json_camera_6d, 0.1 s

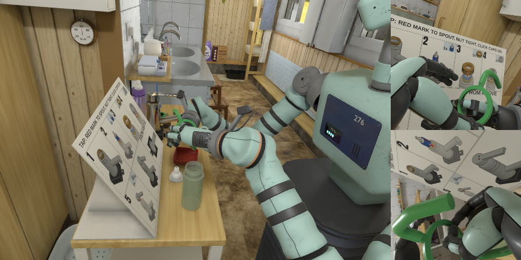R -43 22 648, 16 15 -98, -66 75 1, 0, tips 14 32 90, 16 45 92, 5 38 53. L -20 2 624, -20 -10 98, 98 5 20, 71, tips 13 2 105, 18 -81 106, 3 -82 105. Base. Camera 521, 7 -87 -48
{"right": {"position": [-0.043, 0.022, 0.648], "rotation": [-0.734, -0.642, -0.222, -0.660, 0.751, 0.008], "gripper": 0.000, "thumb": [0.014, 0.032, 0.090], "index": [0.016, 0.045, 0.092], "middle": [0.005, 0.038, 0.053]}, "left": {"position": [-0.020, 0.002, 0.624], "rotation": [0.073, -0.993, -0.089, 0.978, 0.053, 0.203], "gripper": 0.071, "thumb": [0.013, 0.002, 0.105], "index": [0.018, -0.081, 0.106], "middle": [0.003, -0.082, 0.105]}, "base": [0.000, 0.000, 0.000]}

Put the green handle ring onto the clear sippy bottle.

{"right": {"position": [-0.043, 0.022, 0.648], "rotation": [-0.734, -0.642, -0.222, -0.660, 0.752, 0.008], "gripper": 0.000, "thumb": [0.015, 0.038, 0.087], "index": [0.017, 0.039, 0.089], "middle": [0.005, 0.038, 0.053]}, "left": {"position": [-0.024, 0.000, 0.644], "rotation": [0.093, -0.993, -0.068, 0.974, 0.076, 0.214], "gripper": 0.071, "thumb": [0.013, 0.002, 0.105], "index": [0.018, -0.081, 0.106], "middle": [0.003, -0.080, 0.105]}, "base": [0.000, 0.000, 0.000]}
